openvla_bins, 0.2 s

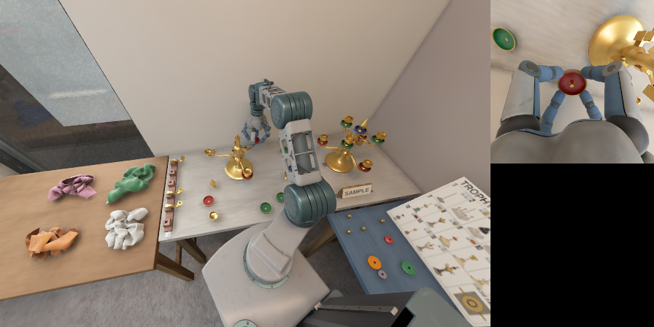R 54 -133 930, -1 65 76, -97 -19 16, 50, tips 0 -34 156, 34 0 157, 0 34 157, -34 0 156. Base. Head -33 51. Camera 1549, 0 -63 -77

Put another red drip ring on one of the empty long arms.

128 128 129 128 128 128 55 128 128 128 128 128 128 128 128 128 128 128 128 128 128 128 128 128
